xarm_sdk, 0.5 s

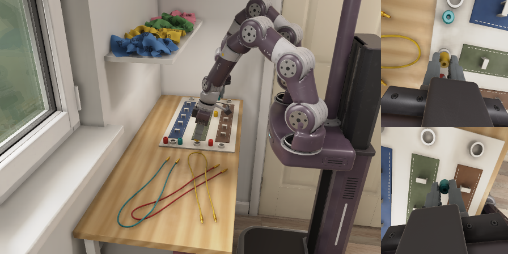R 373 -395 74, 4 -25 -97, -93 -38 5, 18. L 425 -6 54, 23 0 -97, -1 -100 0, 19. Base. Camera 271 1201 713, 13 -88 -46, -99 -15 0
right.set_servo_cartesian([373.5, -395.2, 74.1, 176.8, -14.1, -67.1])
right.set_gripper_position(162)
left.set_servo_cartesian([425.0, -6.4, 53.9, -179.8, -13.3, -0.5])
left.set_gripper_position(168)
base.move(0.0, 0.0, 0.0)

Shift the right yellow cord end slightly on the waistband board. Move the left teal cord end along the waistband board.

right.set_servo_cartesian([322.7, -464.4, 53.8, 179.9, -20.2, -90.6])
right.set_gripper_position(0)
left.set_servo_cartesian([425.1, -6.4, 53.8, -179.8, -13.2, -0.5])
left.set_gripper_position(0)
base.move(-0.2, 0.0, 0.0)
